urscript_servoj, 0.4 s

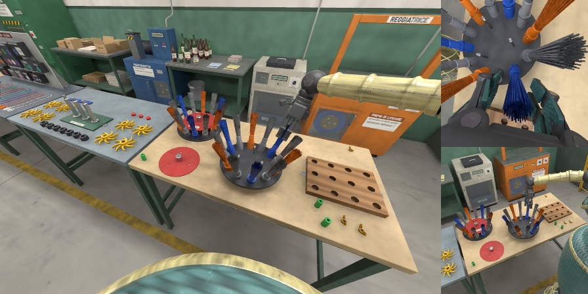R joints 113 33 65 89 127 76 -30, 784 -88 182, -19 24 -95, 95 -21 -24, 58. Torso joints 622. Base. Camera 131 23 628, 72 21 -67, 28 -96 0
servoj([1.9692, 0.5822, 1.1345, 1.5497, 2.2246, 1.3333, -0.5317])
rq_move(123)
set_torso([0.622])
set_base([0.000, 0.000, 0.0000])

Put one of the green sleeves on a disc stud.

servoj([2.0505, 0.5988, 1.1534, 1.4873, 2.2475, 1.4550, -0.5670])
